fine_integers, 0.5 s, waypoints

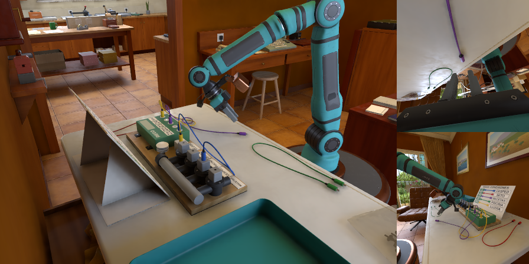R 550 17 82, -60 31 -74, -46 -89 -1, 24. Camera 980 999 558, -24 -86 -46, -96 27 -1
54956,1659,8173,-26978,6533,10439,2426

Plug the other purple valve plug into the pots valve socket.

52227,2901,1646,-26825,6585,10770,2426
